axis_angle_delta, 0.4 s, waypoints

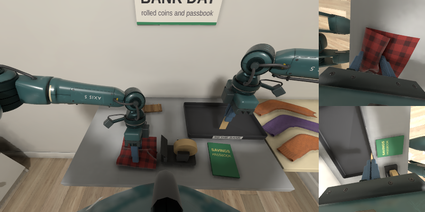R 432 -223 917, 0 0 -100, -100 0 0, 1. L 345 92 807, -36 0 -93, 93 -2 -36, 48. Base. Camera 112 3 1267, 72 3 -69, 4 -100 0

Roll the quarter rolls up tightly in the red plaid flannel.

right position: 0.0 0.0 0.0; rotation: -0.02 0.09 1.00 0.1; gripper: 0.0
left position: 0.6 0.0 -0.2; rotation: -0.04 1.00 0.01 2.0; gripper: 4.5
base: 0.0 0.1 0.0
